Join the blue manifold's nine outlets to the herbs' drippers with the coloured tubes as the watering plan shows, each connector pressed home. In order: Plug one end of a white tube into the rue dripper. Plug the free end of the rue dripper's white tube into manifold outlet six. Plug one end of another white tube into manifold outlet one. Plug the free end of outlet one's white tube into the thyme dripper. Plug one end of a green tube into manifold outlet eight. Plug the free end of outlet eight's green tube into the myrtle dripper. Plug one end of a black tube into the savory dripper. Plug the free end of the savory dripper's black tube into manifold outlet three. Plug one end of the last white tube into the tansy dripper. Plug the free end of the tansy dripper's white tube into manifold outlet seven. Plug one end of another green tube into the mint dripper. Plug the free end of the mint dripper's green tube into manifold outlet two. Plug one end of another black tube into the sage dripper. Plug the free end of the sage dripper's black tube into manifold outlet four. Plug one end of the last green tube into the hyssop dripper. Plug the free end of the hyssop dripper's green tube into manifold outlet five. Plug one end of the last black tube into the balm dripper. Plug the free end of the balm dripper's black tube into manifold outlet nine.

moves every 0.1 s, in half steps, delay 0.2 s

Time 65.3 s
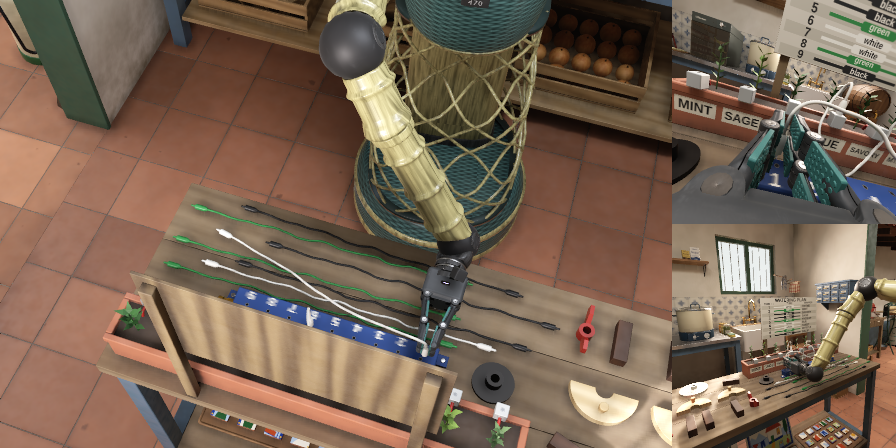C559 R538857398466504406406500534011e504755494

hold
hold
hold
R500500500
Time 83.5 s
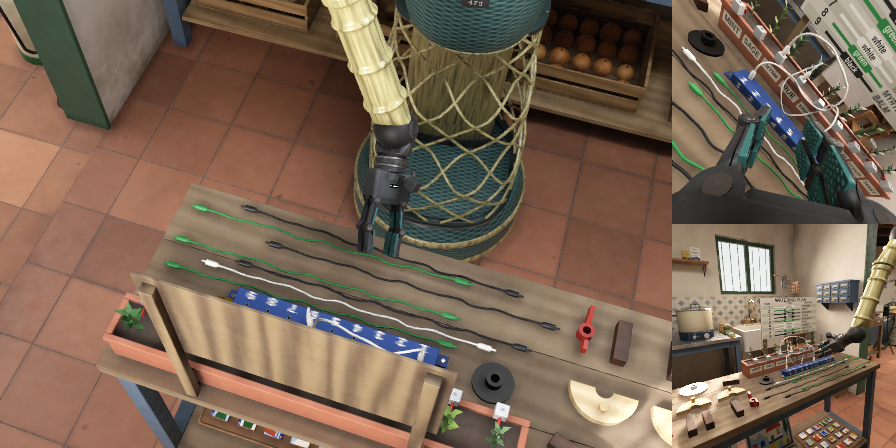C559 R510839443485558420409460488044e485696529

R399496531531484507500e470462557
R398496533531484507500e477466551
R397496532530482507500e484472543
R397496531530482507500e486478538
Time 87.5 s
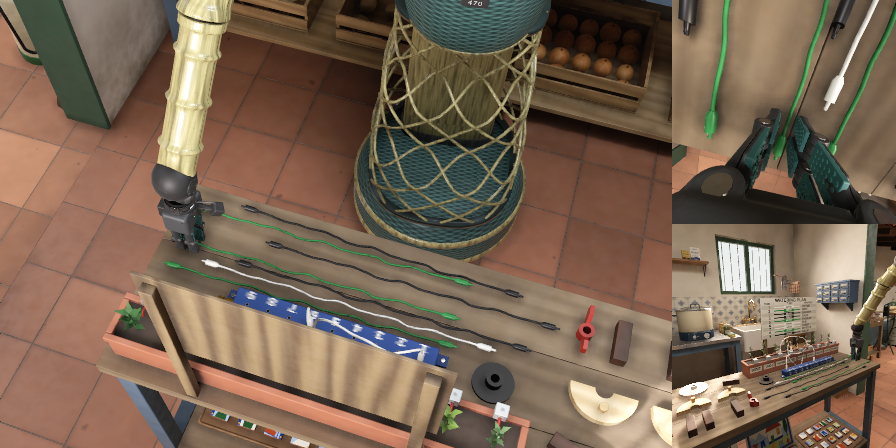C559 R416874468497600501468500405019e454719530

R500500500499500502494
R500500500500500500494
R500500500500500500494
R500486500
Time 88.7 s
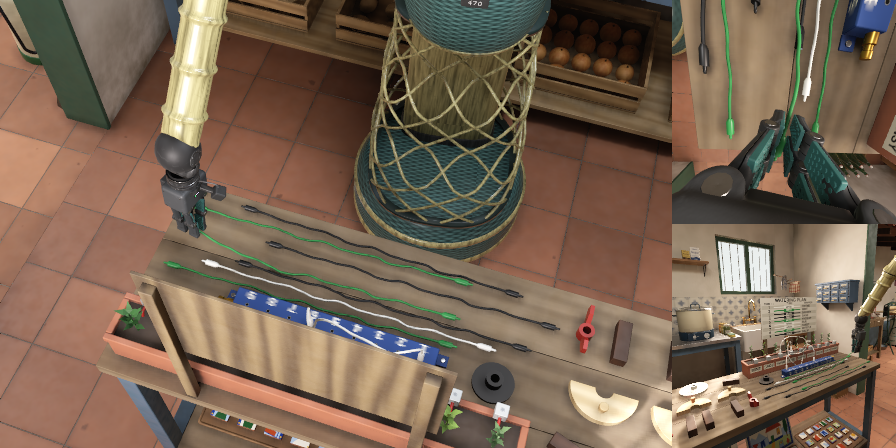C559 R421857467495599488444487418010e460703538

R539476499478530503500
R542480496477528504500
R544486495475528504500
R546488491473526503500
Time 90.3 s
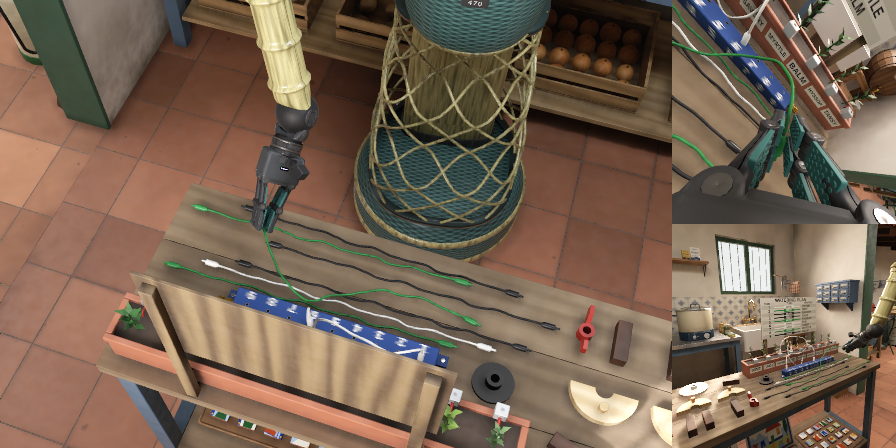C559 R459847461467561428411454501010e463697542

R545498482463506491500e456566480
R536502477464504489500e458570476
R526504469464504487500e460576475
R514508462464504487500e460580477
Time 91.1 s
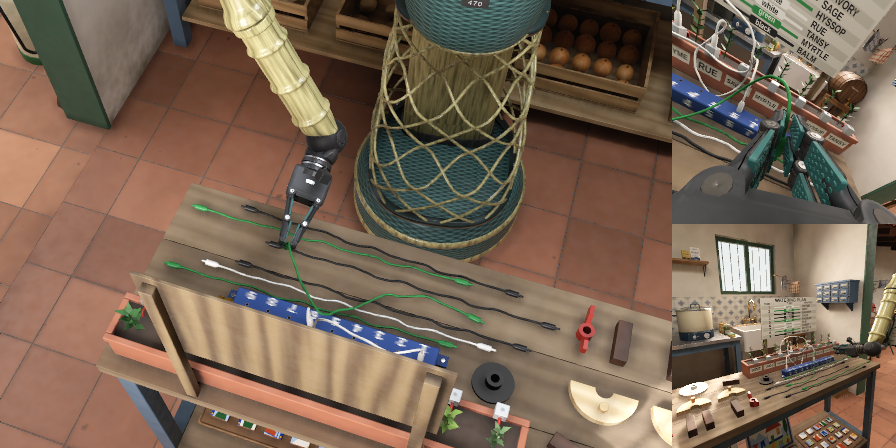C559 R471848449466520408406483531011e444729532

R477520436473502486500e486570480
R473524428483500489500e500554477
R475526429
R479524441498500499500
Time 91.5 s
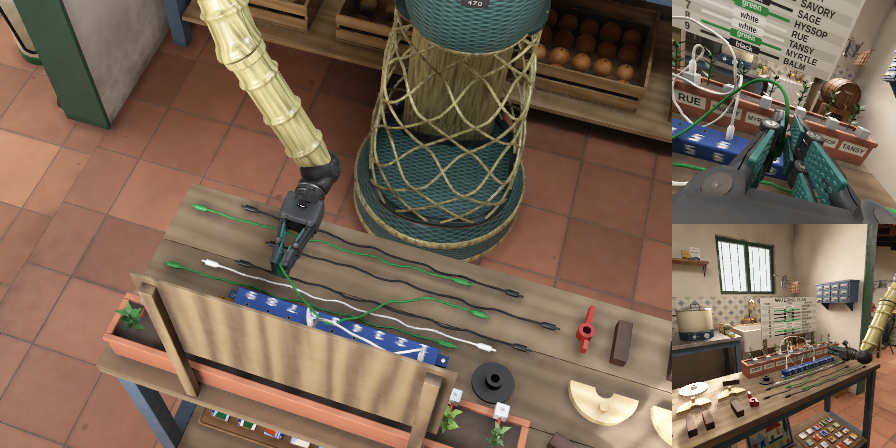C559 R466852435466504406406499534011e441744528

R485520460
R492514476
R497508486
hold
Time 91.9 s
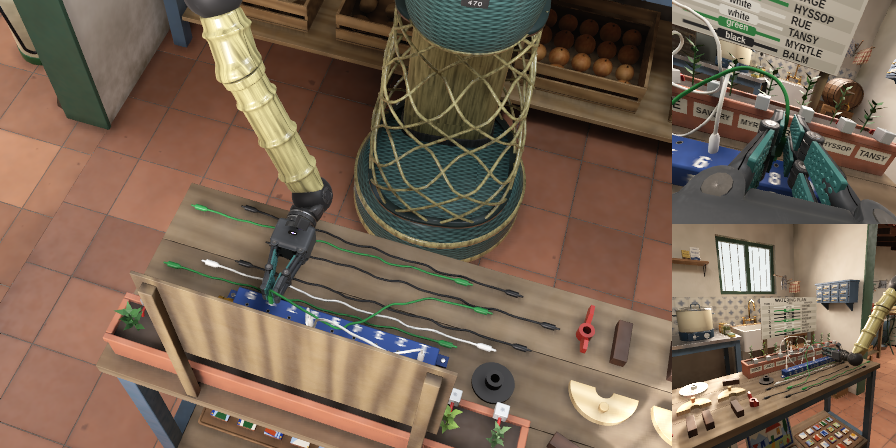C559 R463856426466503406406500535011e442749525

R501502498
R500502500
hold
hold
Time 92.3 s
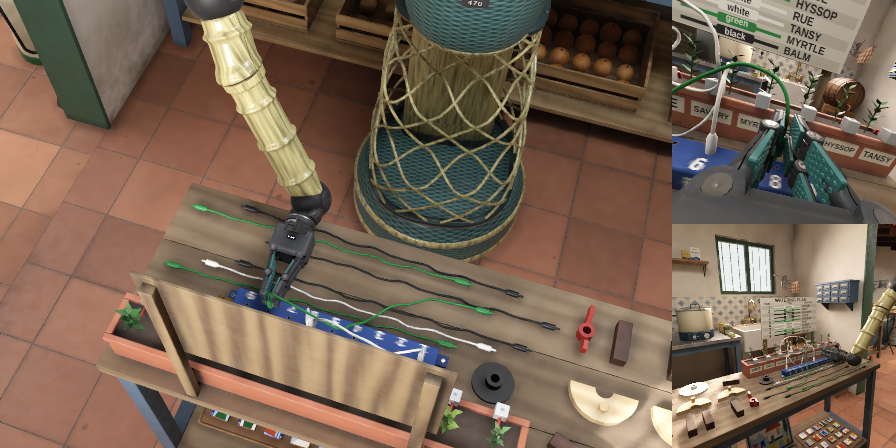C559 R462857425466504406406500534011e442750525

hold
hold
R496502501
R489506500
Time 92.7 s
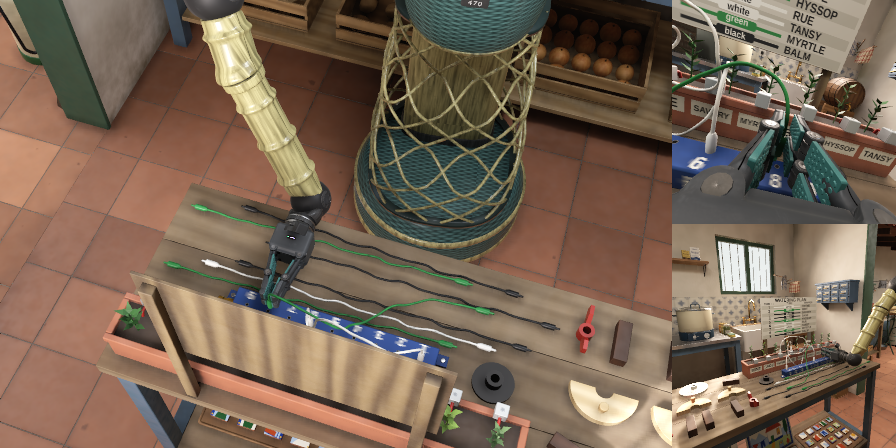C559 R462857425466504406406500534011e442750525

R491510501
R498512499
R501514498e508510490
R500514500
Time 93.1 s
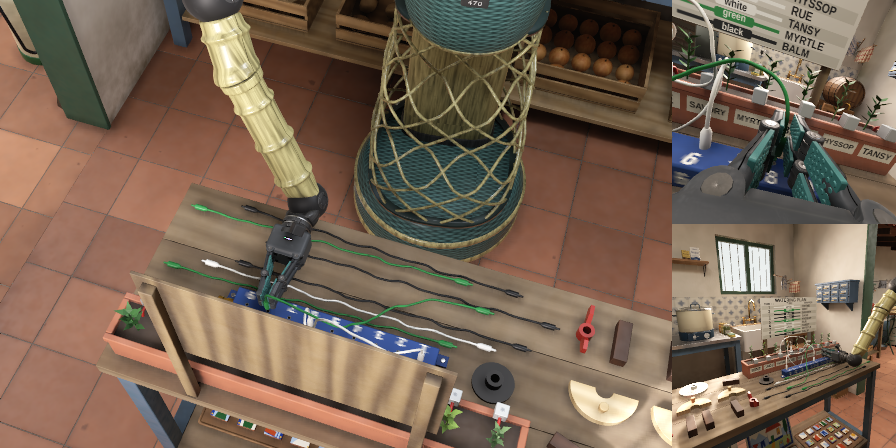C559 R461859425466504406406500534011e442752525

R502508501
hold
hold
R501510503
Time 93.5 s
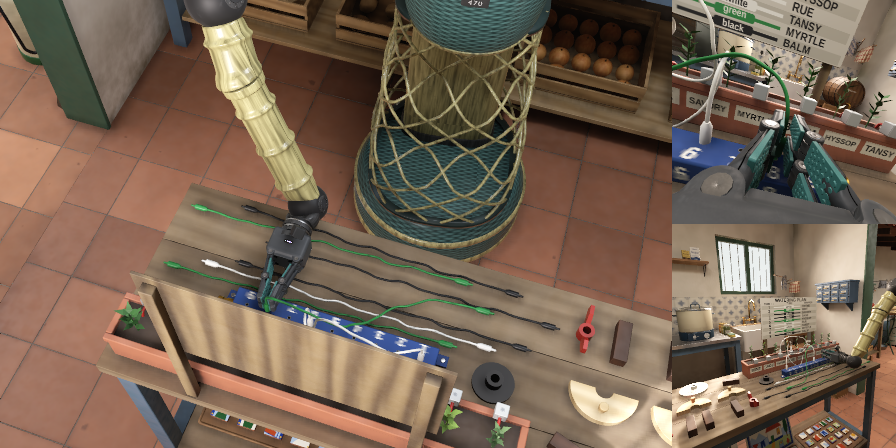C559 R461861425466503406406500534011e443753523

R501518503
R501522503
R501522503
hold
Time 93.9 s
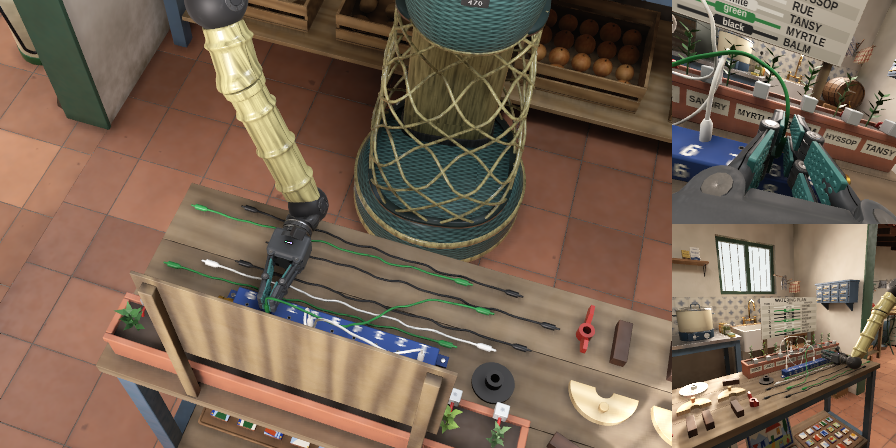C559 R461862425466502406406500534011e443755523

hold
R499506502
R500500500
hold
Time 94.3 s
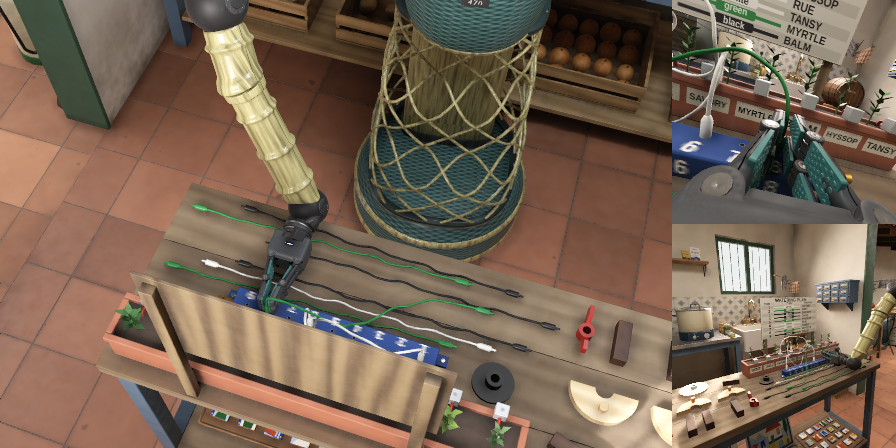C559 R461863425466502406406500534011e443755523

hold
R502500501500500500533
hold
hold
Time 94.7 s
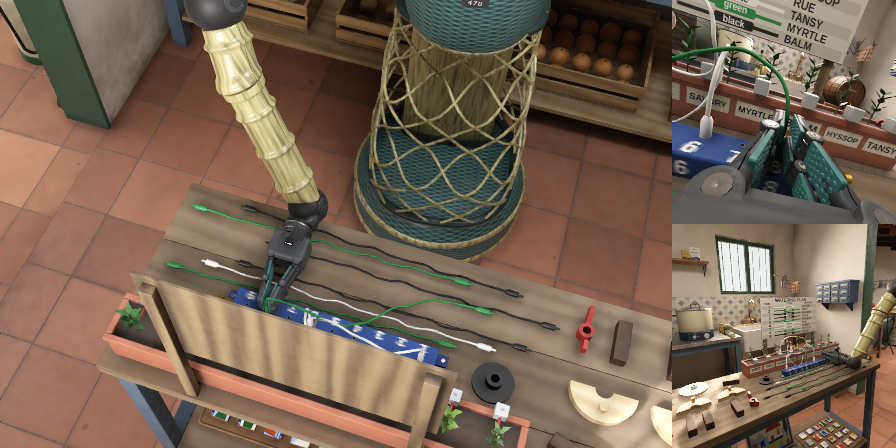C559 R461863425466503406406500534013e443755523

hold
hold
hold
R505498515
R514496537
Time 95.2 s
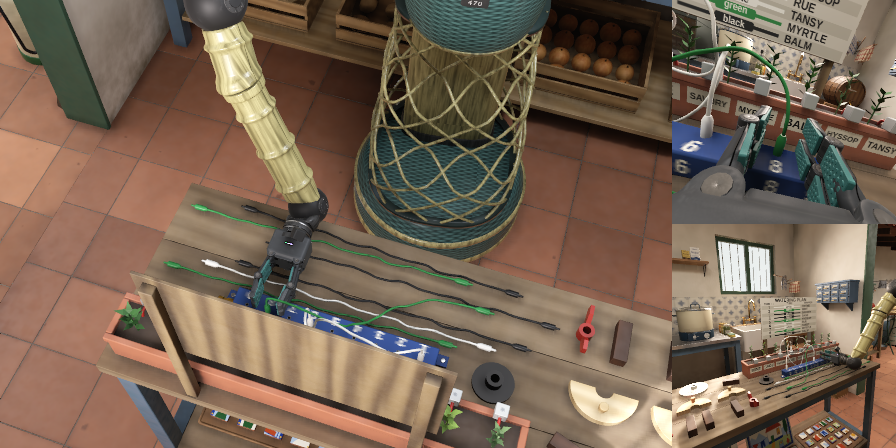C559 R461863425466503406406500534044e443755523

R522492557506500496500e490478516
R526486569513504488500e487460525
R523484566521508484500e478452537
R517484551526510482500e479448539
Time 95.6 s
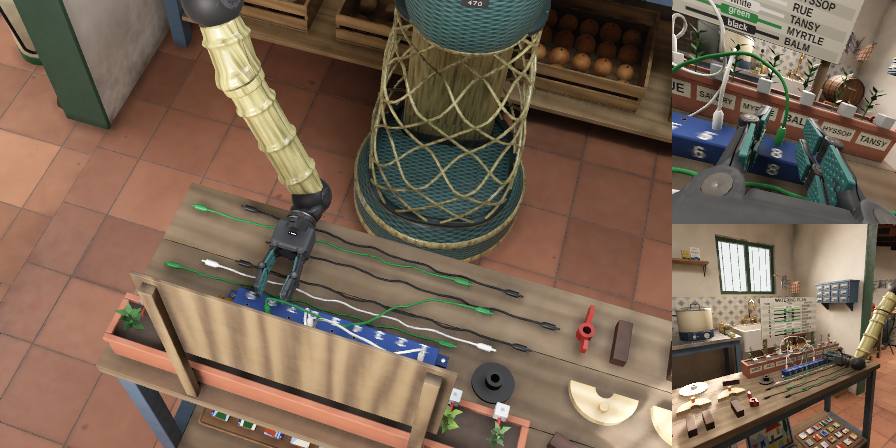C559 R464862434465507406406501535044e440750527

R514480537529510479500e486442539
R514476533530512477500e489436541
R513470535529514479500e496432539
R514464537531516479500
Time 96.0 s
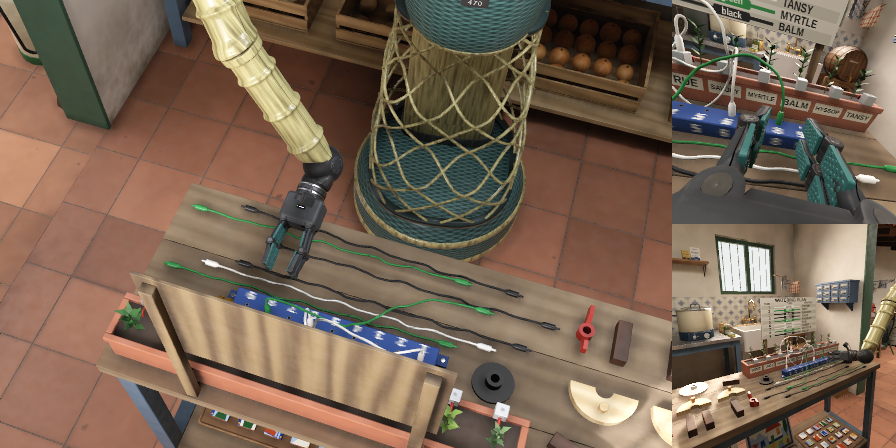C559 R468858445461530413410508543044e436737535

R518460538530516481500
R522456538528518481500
R532458529528520481500
R548466513528522481500
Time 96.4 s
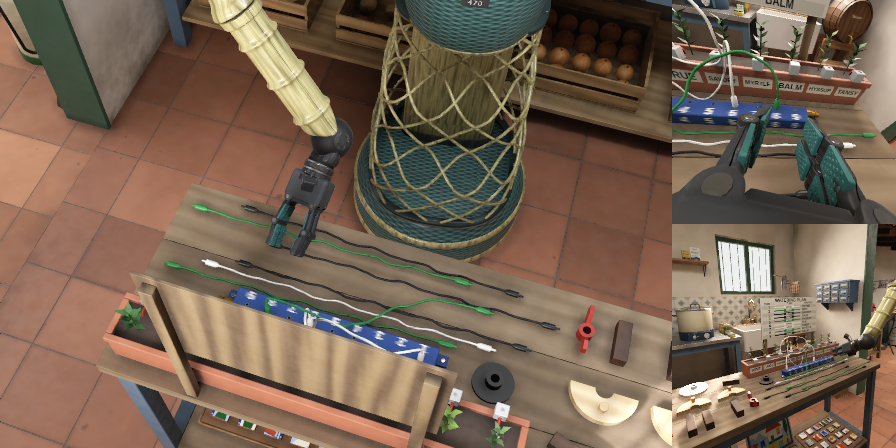C559 R471850454458554427417510555044e438722544

R563476496528524482500
R575486481527524484500e580460455
R581492472525526484500
R586494468521528482500
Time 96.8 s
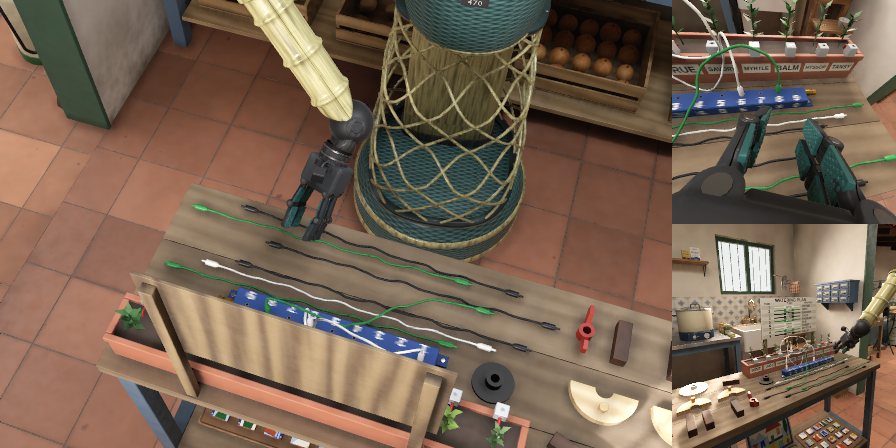C559 R482843456456573447429508570044e451711539

R589496467520528482500
R589498467520530482500
R590496465517530483500
R592496463513530483500
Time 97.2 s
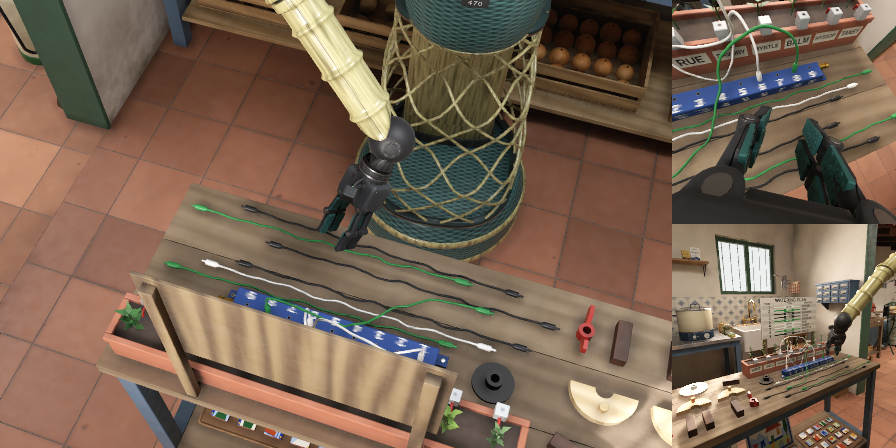C559 R501842449458585469446504584044e465711528

R594494464509532482500
R594496464508534484500
R595496462506532483500
R595496460503532480500
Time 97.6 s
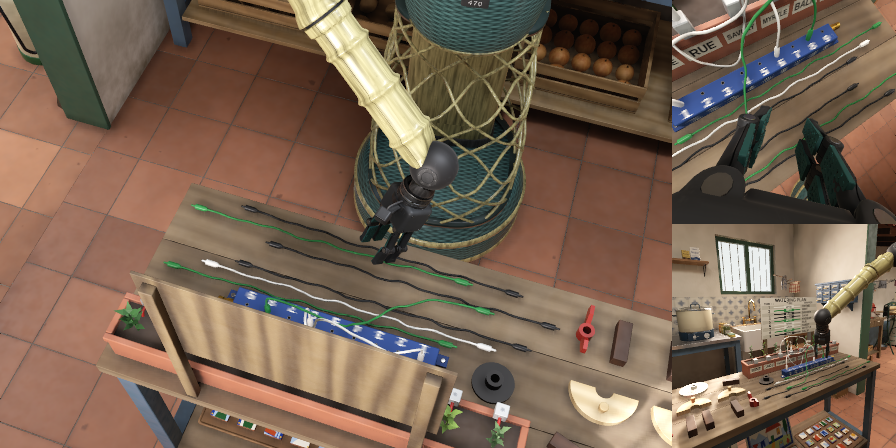C559 R522841441464592487469501595044e477718517

R595494462501532479500
R595496462501532481500
R595496460499532480500
R597496461497532480500
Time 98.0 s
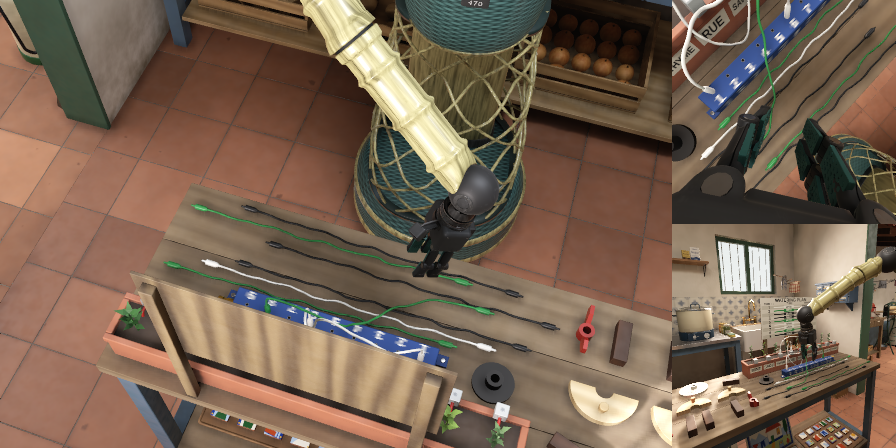C559 R543840432475597498494501600044e487725509

R592508463497530478500
R583530466496530477500
R560552475495528479500
R528570487494524481500
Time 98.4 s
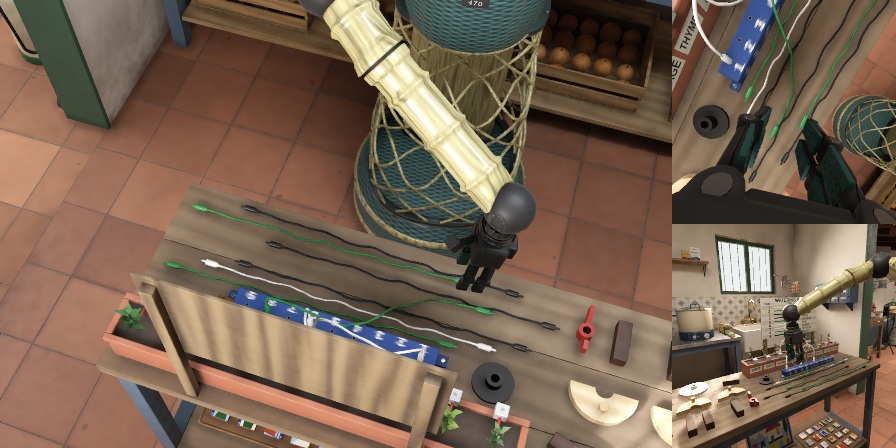C559 R564841424491600502518500598044e496733502

R508568496495516485500
R500552500496508492500
R498530499497504497500
R499518502
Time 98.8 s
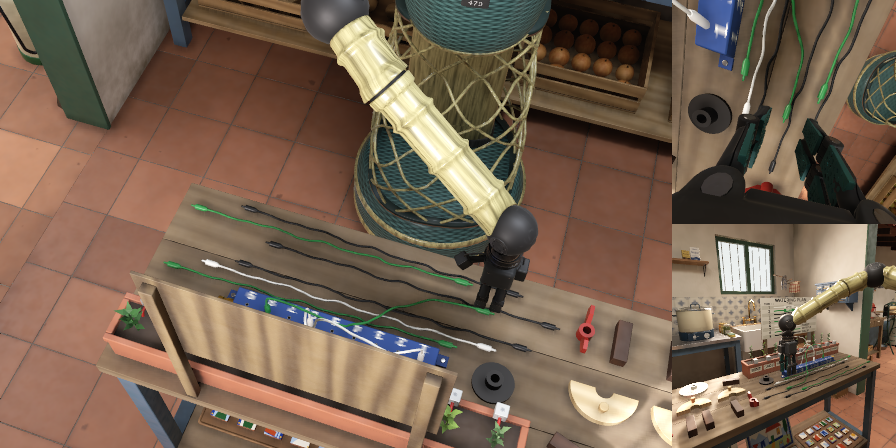C559 R571854422502600500533500595044e496740499

R497508501
R498504499
hold
hold
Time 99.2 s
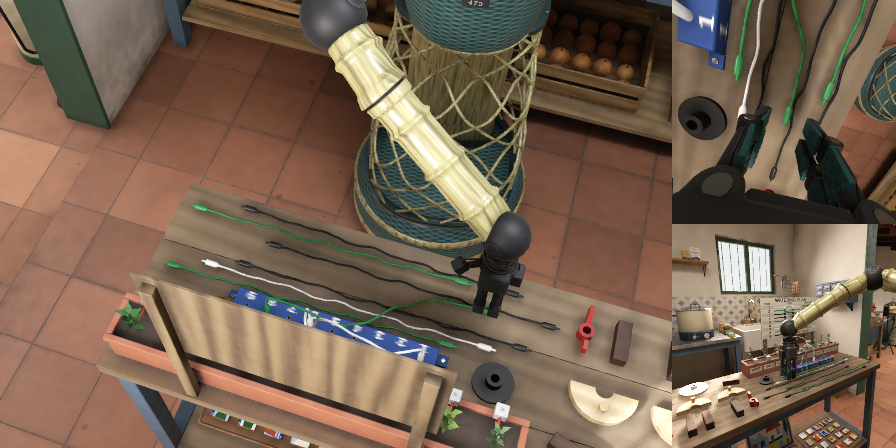C559 R571859422503600498534500594044e495743499

hold
R492516505501500498476
R485536512
R481548512
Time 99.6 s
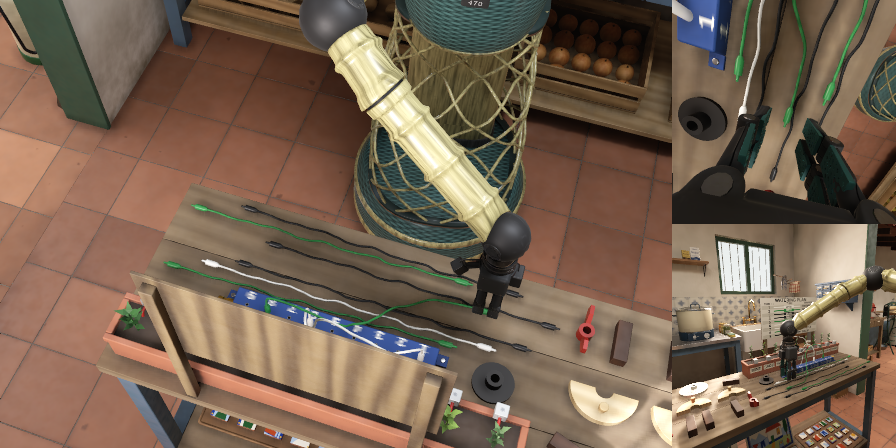C559 R570859422503600498534500594044e495744499

R483548511
R490542509499498502500
R496532505
R499524504
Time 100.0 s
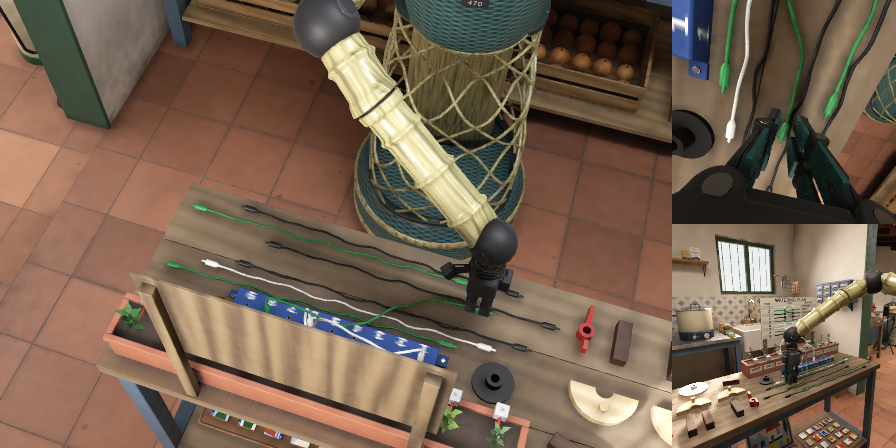C559 R567869424504600499534500594020e493748498

R497520501
R500512500
hold
hold
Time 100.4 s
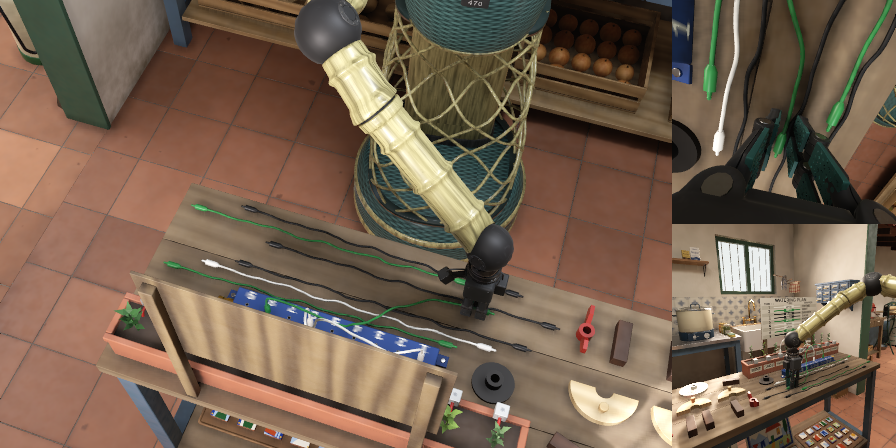C559 R566873425503600498534500594020e493750497

R498510499
hold
R498506499499500497524
R498488499
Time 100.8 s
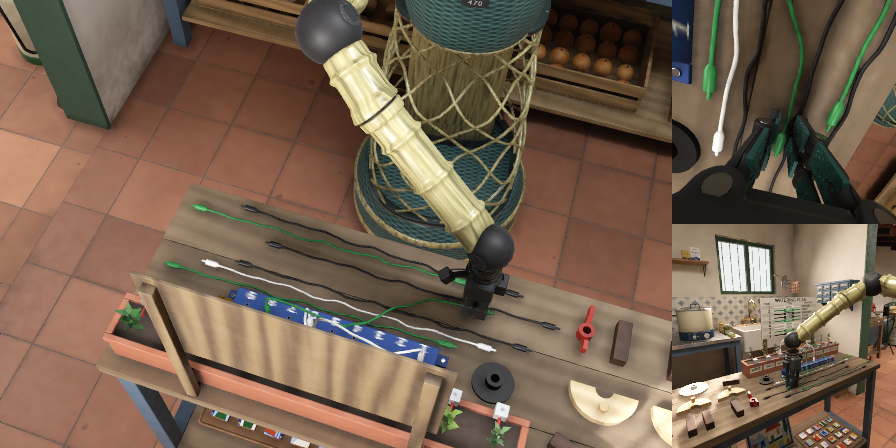C559 R566873425503600499534500594020e494750497

R500466500
R510442495
R519432490
R521450484
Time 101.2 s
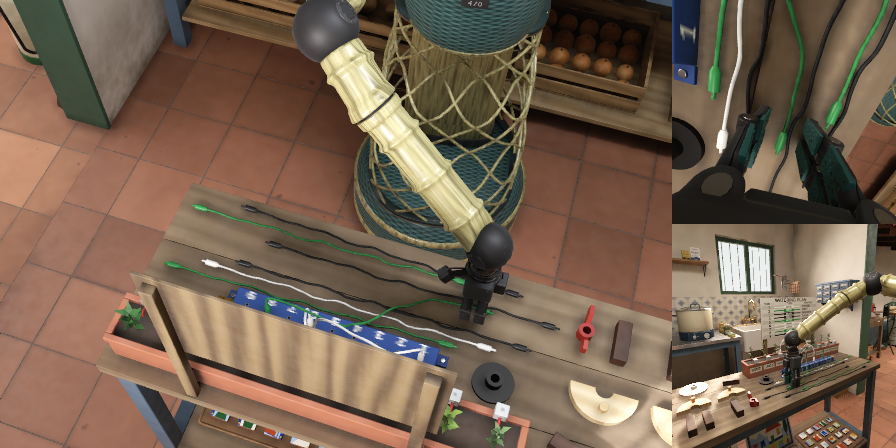C559 R566869424504600499534500594044e492746499

R518474485
R512488491
hold
R500496500
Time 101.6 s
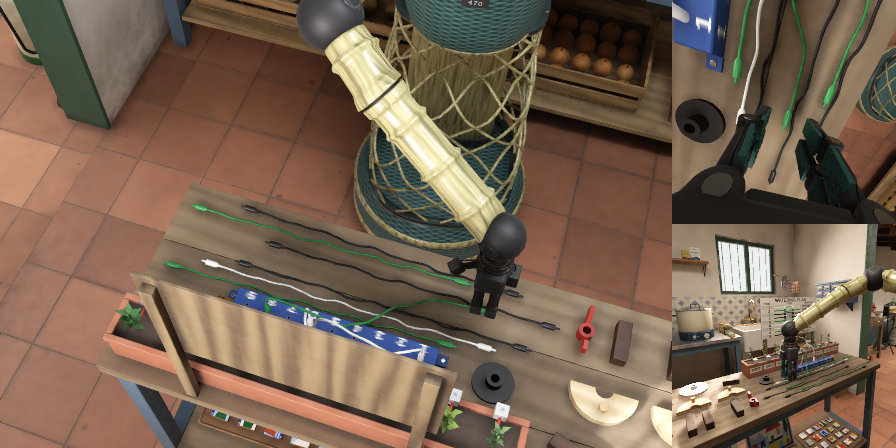C559 R570859421504600498534500594044e495743499

hold
hold
hold
R492518505500500500476
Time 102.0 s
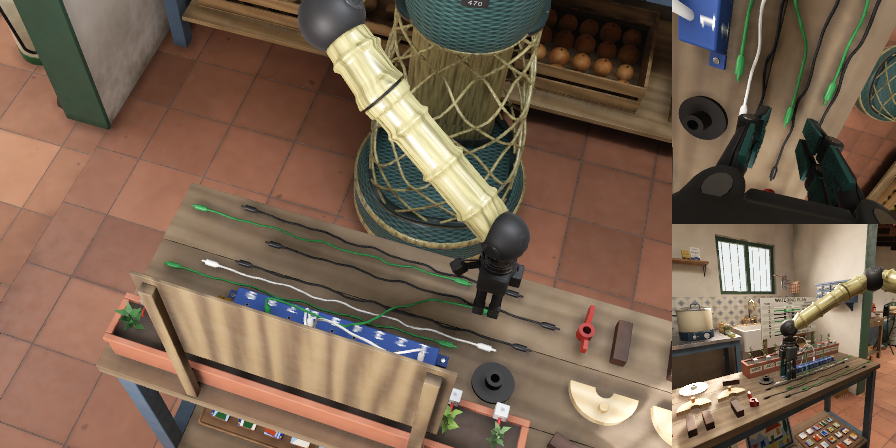C559 R571859421504600498534500594044e495743499

R484536509
R481548510
R483548511
R490542511
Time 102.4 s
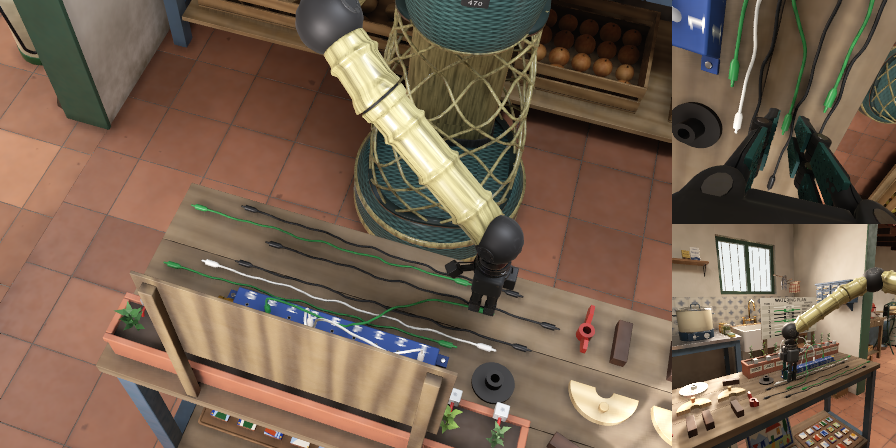C559 R568865423504600498534500594020e493746498

R496530505
R499516502
R500508500
R498502493
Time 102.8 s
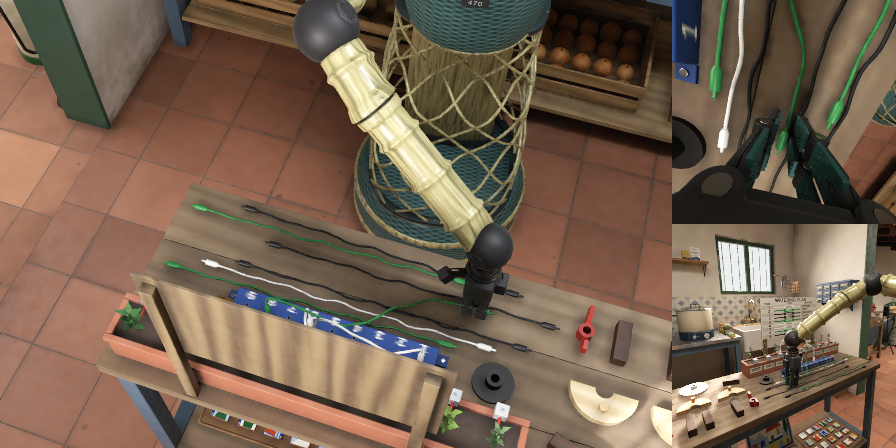C559 R566872424504600498534500594020e493749498

R498500487
R496502482
R494502481
R496504488
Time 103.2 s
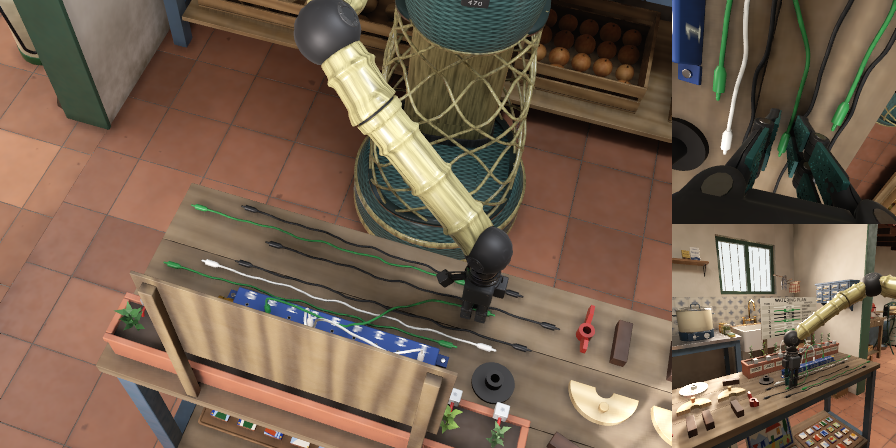C559 R566872422504600499534500594020e493751497

R500508500
R501514503
R501518498
R499518496
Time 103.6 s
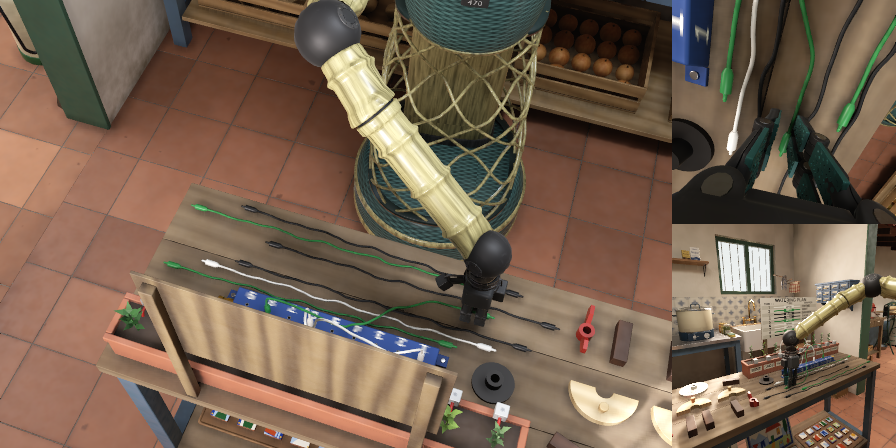C559 R565872421504600499533500594020e493752497

hold
hold
R499498496499502502531
R499480496
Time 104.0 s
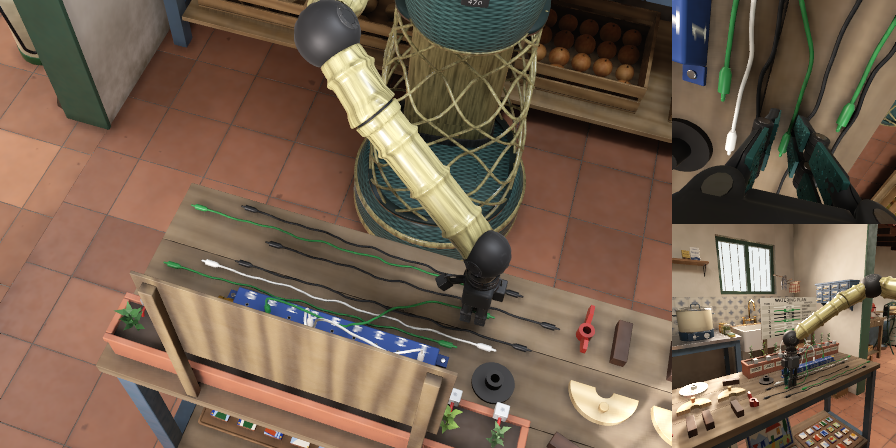C559 R565872421505600499533499594021e493752497

R501474496
R503476499
R502490501499500502500
hold
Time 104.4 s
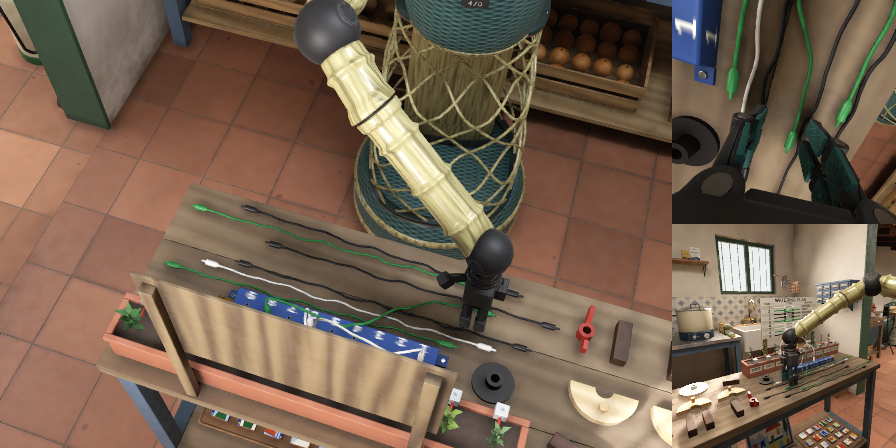C559 R566868420504600499534500594052e493749498

hold
hold
hold
R507506511499500502470
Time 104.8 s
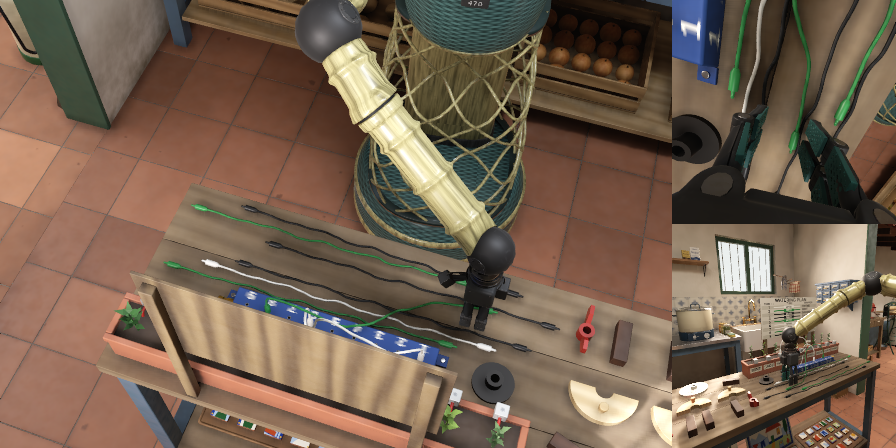C559 R566868420503600499534500594052e493749498

R513512522501500503500
R513516522502500505500
R507520515
R505518510
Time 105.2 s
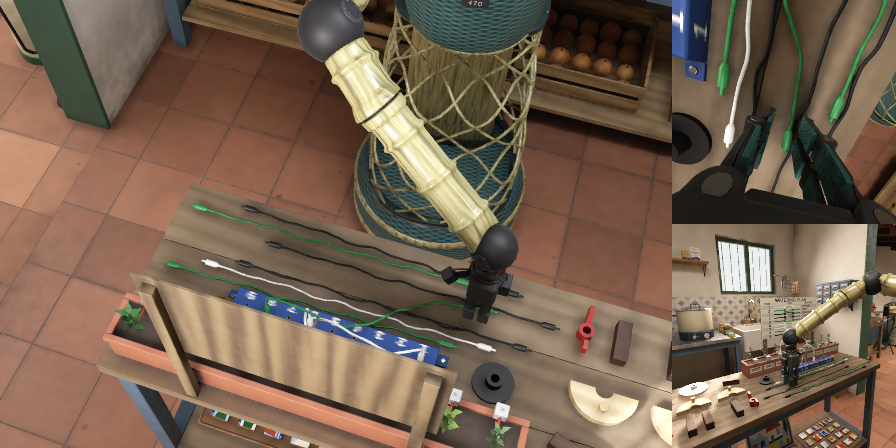C559 R568870424501600499534500594022e496748497

R501512503
hold
R499502496
R497500490
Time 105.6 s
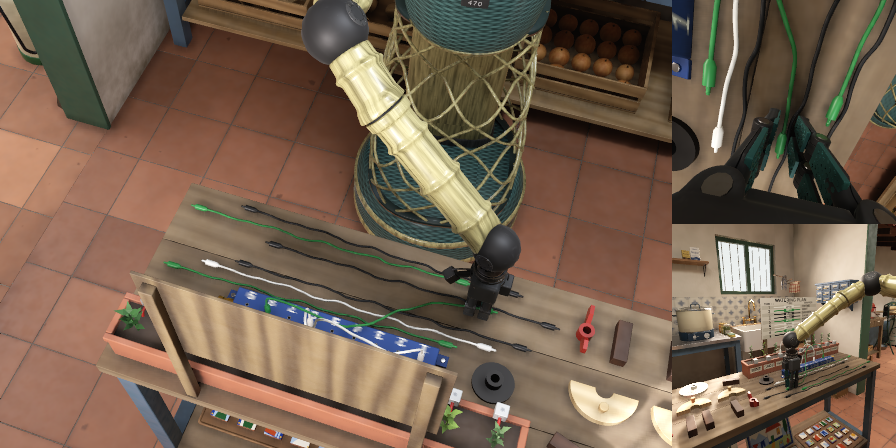C559 R568873425501600500534500594022e496749497

R495500485
R494500481
R494500481
R493500485
